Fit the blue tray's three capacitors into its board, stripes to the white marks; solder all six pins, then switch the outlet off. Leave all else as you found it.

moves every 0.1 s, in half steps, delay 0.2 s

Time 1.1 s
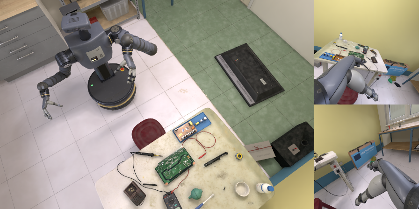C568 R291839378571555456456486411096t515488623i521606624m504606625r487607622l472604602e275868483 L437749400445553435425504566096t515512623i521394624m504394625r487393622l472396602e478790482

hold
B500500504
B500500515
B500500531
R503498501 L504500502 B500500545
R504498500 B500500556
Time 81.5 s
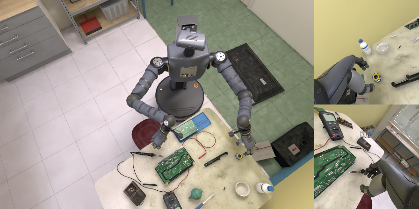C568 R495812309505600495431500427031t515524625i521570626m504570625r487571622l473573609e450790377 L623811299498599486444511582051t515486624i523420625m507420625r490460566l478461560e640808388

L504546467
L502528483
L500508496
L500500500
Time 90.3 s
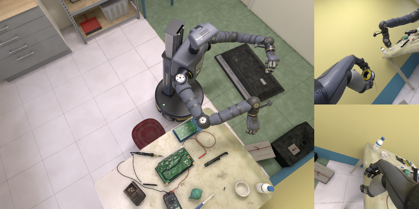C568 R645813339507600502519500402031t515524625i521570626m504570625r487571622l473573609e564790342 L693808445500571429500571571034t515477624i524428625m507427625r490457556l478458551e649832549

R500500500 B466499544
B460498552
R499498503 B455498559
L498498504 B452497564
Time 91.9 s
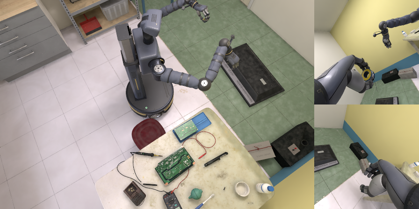C568 R625812469504600506585500447031t515524625i521570626m504570625r487571622l473573609e567790413 L579808576552570452448571548034t515477624i524428625m507427625r490457556l478458551e469832613

B451496564
L502500499 B456497559
B460497551
L503500498 B465497544
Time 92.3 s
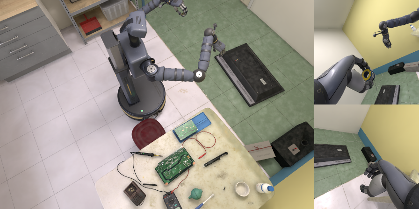C568 R603812496502600507594500466031t515524625i521570626m504570625r487571622l473573609e559790428 L535808591561570464439571536034t515477624i524428625m507427625r490457556l478458551e423832605

R501500497 B470498537
R501500497 L502500499 B476498528
B482499520
B488499513
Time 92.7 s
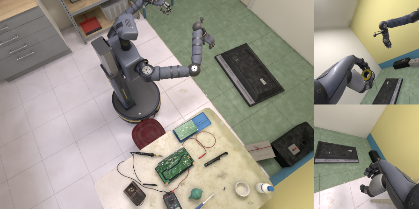C568 R586812511502600507598500480031t515524625i521570626m504570625r487571622l473573609e552790437 L506808596566570473435571527034t515477624i524428625m507427625r490457556l478458551e395832595

R503502498 L506502499 B494499506
B499499500
L503500501 B501499494
B500499489
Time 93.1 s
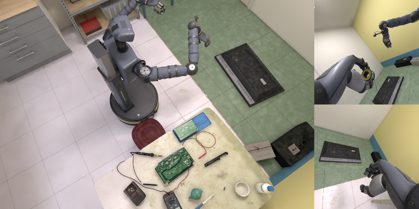C568 R581812513501600507599500483031t515524625i521570626m504570625r487571622l473573609e550790437 L499808595566570475434571525034t515477624i524428625m507427625r490457556l478458551e390833592

B500499483
B500499474
R501500497 L501498497 B500499467
R502502496 L503500498 B500499461
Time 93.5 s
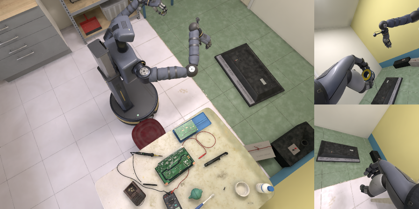C568 R583812506502600507598500479031t515524625i521570626m504570625r487571622l473573609e549790430 L505808592565570472435571528034t515477624i524428625m507427625r490457556l478458551e397832594

B500499455
B500499449
B499499443
L501498497 B499499439
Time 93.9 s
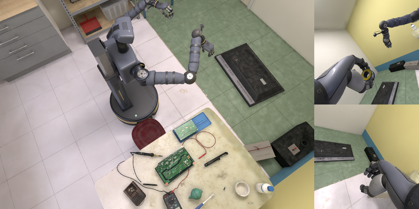C568 R588813484502600507594500466031t515524625i521570626m504570625r487571622l473573609e543790412 L521808580561571464439571536034t515477624i524428625m507427625r490457556l478458551e415833595

R499498498 B499499434
B500499430
R501500497 B500499426
B499499424
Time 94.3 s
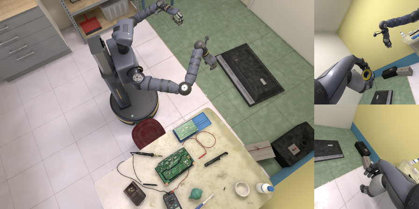C568 R589812452504600506586500449031t515524625i521570626m504570625r487571622l473573609e530790389 L541808558553571453447571547034t515477624i524428625m507427625r490457556l478458551e441832594

L499500498 B499499422
B499499419
B499499417
B499499416
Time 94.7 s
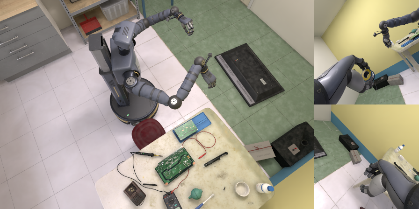C568 R581812412505600505572500430031t515524625i521570626m504570625r487571622l473573609e509790365 L560808527540571442460571558034t515477624i524428625m507427625r490457556l478458551e472833585

B499498415
B499498416
B499498417
B499498418
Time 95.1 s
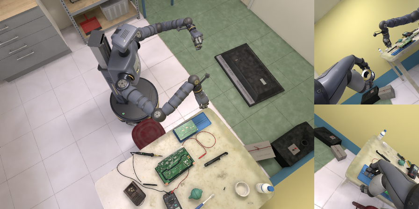C568 R563813373506600504552500414031t515524625i521570626m504570625r487571622l473573609e481790345 L571808489524571433476571566034t515477624i524428625m507427625r490457556l478458551e501833567

B499498419
B499498422
B498498425
B498498429
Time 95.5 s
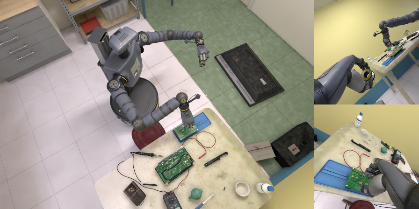C568 R536813340507600502529500404031t515524625i521570626m504570625r487571622l473573609e450790333 L573808451507571430493571570034t515477624i524428625m507427625r490457556l478458551e524833544

B498498432
B499498436
B498498442
Le501494506 B498498447
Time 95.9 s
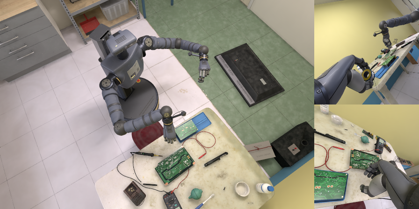C568 R507813318507600501508500400031t515524625i521570626m504570625r487571622l473573609e423790330 L567808418492571430508571570034t515477624i524428625m507427625r490457556l478458551e539833521

L500498504 B498497452
R501498502 B498497457
B498497464
B498497469
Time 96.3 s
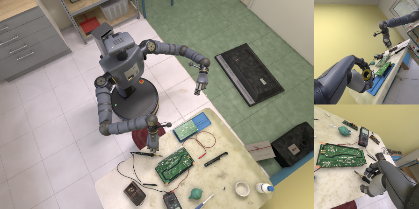C568 R483812306507600500492500400031t515524625i521570626m504570625r487571622l473573609e403790331 L558808396481571432519571568034t515477624i524428625m507427625r490457556l478458551e546832503

B498497476
R501500502 L501500502 B499497483
R504500502 L502500503 B499497489
hold
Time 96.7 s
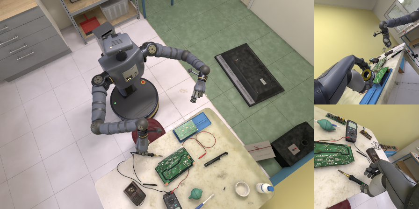C568 R469812301507600499484500401031t515524625i521570626m504570625r487571622l473573609e393790333 L551808384475571434525571566034t515477624i524428625m507427625r490457556l478458551e548832494

hold
hold
hold
R499506498 B500500500
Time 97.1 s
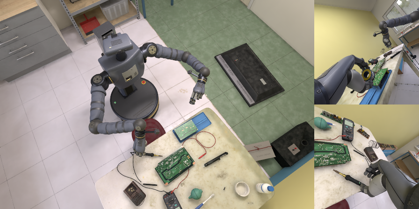C568 R468812301507600499482500402031t515524625i521570626m504570625r487571622l473573609e392790333 L551808383474571434526571566034t515477624i524428625m507427625r490457556l478458551e549832493

R502532492500498500500
R507560484500496500500
R508576482500496500500
R506574483500496500500
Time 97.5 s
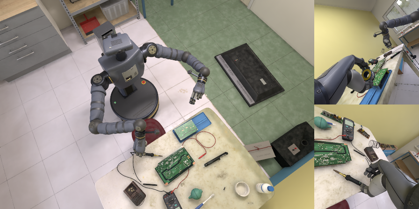C568 R468817300507600499483500401031t515524625i521570626m504570625r487571622l473573609e392794333 L551808383474571434526571566034t515477624i524428625m507427625r490457556l478458551e549832493

R505566488500496500500
R504558491t500505500i500495500m500496500r500495500l500496500
R501552495t500506500e494518501
R499542498i500494500m500495500r500494500l500495500e496510500
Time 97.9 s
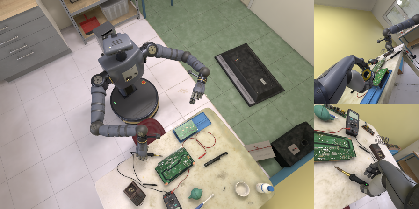C568 R470833297507600499486500401031t515524625i521570626m504570625r487571622l473572609e391801333 L551808383474571434526571566034t515477624i524428625m507427625r490457556l478458551e549832493

R498522501t500505500i500494500m500495500r500494500l500495500
Rt500504500i500494500m500495500r500494500l500495500
R501498502t500505500i500494500m500495500r500494500l500495500
Rt500500499i500499499m500495500r500499500l500495500
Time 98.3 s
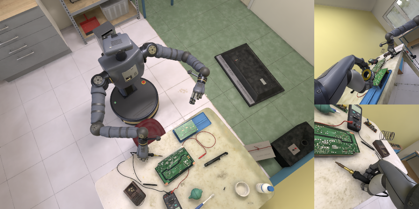C568 R470840296507600499486500401018t515530625i521562626m504563625r487563622l473566609e390802333 L551808383474571434526571566034t515477624i524428625m507427625r490457556l478458551e549832493

Rt500503499i500497499m500499500r500499499l500493500
Rt500510497i500494498r500498499
Rt501517496i500492498m500498499
Rt501520494i499490497m500496498
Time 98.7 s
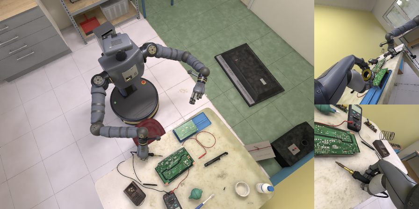C568 R470840296507600499486500401016t515529625i521560626m504561626r487560622l472559609e390802333 L551808383474571434526571566034t515477624i524428625m507427625r490457556l478458551e549832493

Rr501497499
Ri499488496m501495498
hold
hold
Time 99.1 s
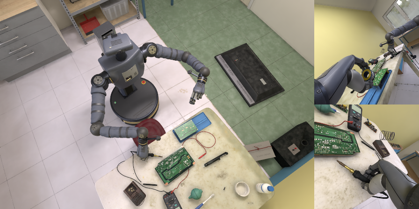C568 R470840296507600499486500401014t516532624i521561626m504561625r487560622l473557609e390802333 L551808383474571434526571566034t515477624i524428625m507427625r490457556l478458551e549832493

R500470500 L501502478501504502500
R500440500500498500500 L502504455499508503500
R506428503497494502500 L501506446499510503500
R511434512491492505500 L500506447501508502500
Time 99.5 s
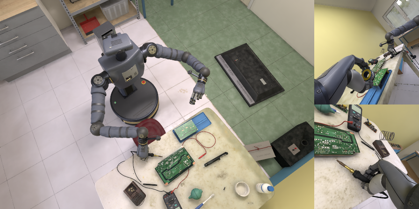C568 R470836296507600499486500401014t516532625i521561626m504561625r488560622l473557609e390800333 L551808380472571435526571565034t515477624i524428625m507427625r490457556l478458551e549832487

R522452522484484509500 L501504449501508502500
R530474529477478513500 L501504449499508503500
R535486533476476514500 L501504446499510503500
R535486533476476514500e520484502 L501506446501510502500
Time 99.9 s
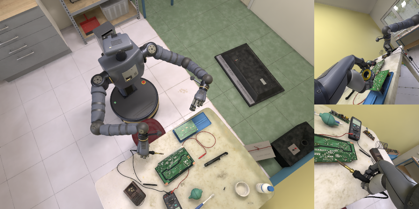C568 R473824299503600491496491400014t516532625i521561626m504561625r488560622l473557609e394795333 L551809369466570437530571563034t515477624i524428625m507427625r490457556l478458551e548831473

R532484532476474514500e520484502 L501504449501508502500
R533486534477474513500e515486503 L501504449499508503500
R533488534477476513500 L500504447499508503500
R532486532475476512500 L501506446499508503500
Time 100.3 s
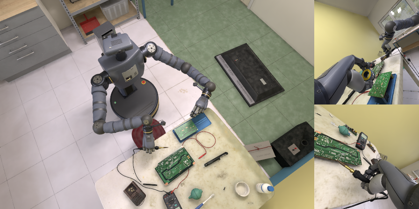C568 R480820306496596472517473405014t516532625i521561626m504561625r488560622l473557609e399792334 L551810357460569440533572561034t515477624i524428625m507427625r490457556l478458551e546828460

R532484532475474512500 L502504448501508502500
R531486533477474513500 L501504449501508502500
R532488532477476513500 L500504447499508503500
R532488532477476513500 L501508449499508503500
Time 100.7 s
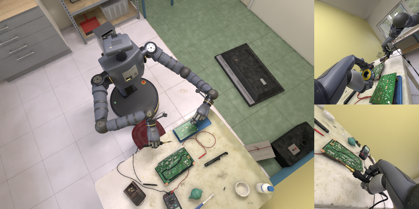C568 R488817312494589454537459416013t516532625i521561626m505560625r488559622l473557609e403790334 L551812345455569443535572559034t515477624i524428625m507427625r490457556l478458551e542821445

R535490533477478513500e522482506 L502514460501506502500
R540492533480480509500e531482510 L501522474500504500500
R546494531483484507500 L500534488500502500500
R550498531488486507500 L501540495
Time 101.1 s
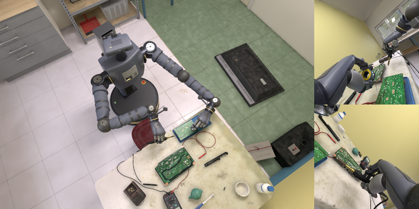C568 R495815318495579439554451432013t516532625i521561626m505560625r488559621l473557609e409787336 L551814335450568446537573557034t515477624i524428625m507427625r490457556l478458551e536808432

R557502532491490505500 L502524499
R560508532493494504500 Lt501485497i498508499m500509497
R565508532497496502500e562502527 L501500502
R569510532e565504532
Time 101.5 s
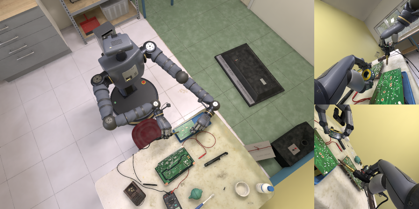C568 R507815325497573432562448441013t516532625i521561626m505560625r488559621l473557609e420787340 L550820334450567446538573557034t515477624i524428625m507427625r490457556l478458551e535807430

R572512533e569504539
R568512530
R540504518
R513500506t498518494
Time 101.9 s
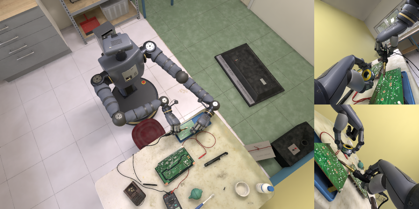C568 R522817332497573432563448442013t517532625i521561626m505560625r488559621l473557609e435788348 L551821334450568446538573557035t515478624i523429625m507428625r490457556l478458551e535807430

hold
hold
R498500501
hold
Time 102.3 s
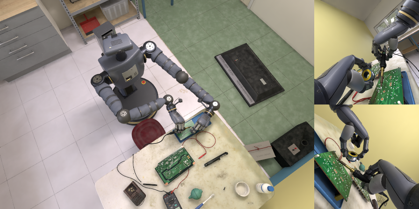C568 R525818333498573432563448442013t516532625i521561626m505560625r488559621l473557609e436789349 L551820334450568446538573557035t515478624i523429625m507428625r490457556l478458551e535807430

R500500500 L500500500
R508506502 L504508502
R516510507 L505516504e493474483
R512512505 L505516504
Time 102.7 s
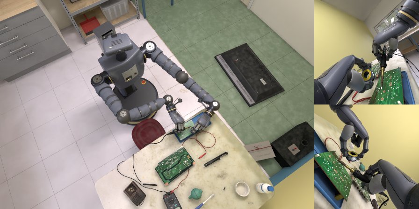C568 R526818333498573432563448442013t516532625i521561626m505560625r488559621l473557609e437789350 L551821334450568446538573557035t515478624i523429625m507428625r490457556l478458551e535806430

R505510501 L498512501
R502508499 L498508501
R503506501 L499504503e506518506
R501504502 L500502504t500483496i499506498e510526513
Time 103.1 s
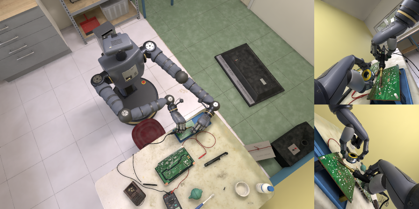C568 R528821334498573432563448442013t516532625i521561626m505560625r488559621l473557609e438790351 L551824335450568446538573557035t515478624i523429625m507428625r490457556l478458551e534805428

R501502502 L498504504e510528517
R498502501
L498500501
L498498501
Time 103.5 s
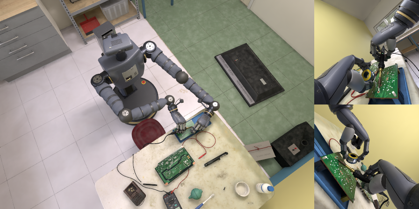C568 R528822334498573432563448443013t516532625i521561626m505560625r488559621l473557609e438791351 L551825336450568446538573557035t515478624i523429625m507428625r490457556l478458551e535809431

hold
hold
R500498500
hold
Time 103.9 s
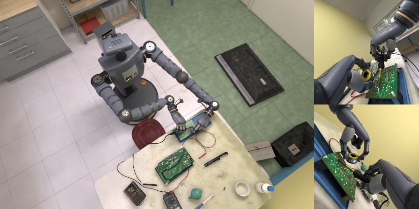C568 R528822334498573432563448443013t516532625i521561626m505560625r488559621l473557609e438791351 L551825336450568446538573557035t514478624i523429625m507428625r490457556l478458551e536810432

hold
L498500501
hold
L498500501
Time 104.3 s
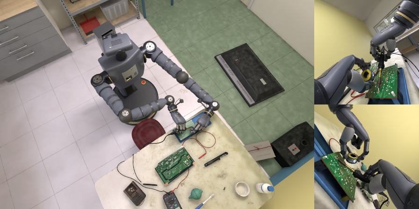C568 R528822334498573432563448442013t516532625i521561626m505560625r488559621l473557609e438791351 L551825336450568446538573557035t514478624i523429625m507428625r490457556l478458551e536811432

L498500501
R500500500
hold
Lt502484496
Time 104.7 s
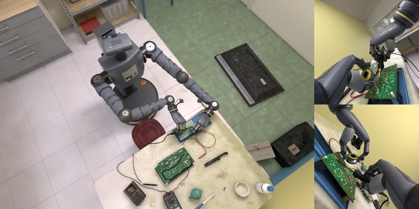C568 R528822334498573432563448443013t516532625i521561626m505560625r488559621l473557609e438791351 L551825336450568446538573557035t514478624i523429625m507428625r490457556l478458551e536812432

hold
hold
hold
hold
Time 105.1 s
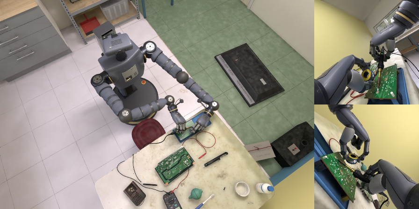C568 R528822334498573432563448443013t516532625i521561626m505560625r488559621l473557609e438791351 L551825336450568446538573557035t514477624i523429625m507427625r490457556l478458551e536812432

hold
hold
hold
Rt498517494m500495497r500499500
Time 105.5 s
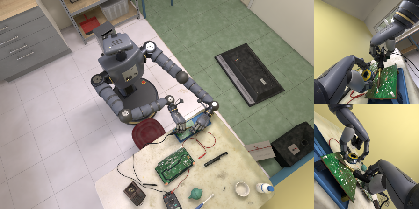C568 R528822334498573432563448443013t516532625i521561626m505560625r488559621l473557609e438791351 L551825336450568446538573557035t514478624i523429625m507427625r490457556l478458551e536812432

hold
hold
hold
hold
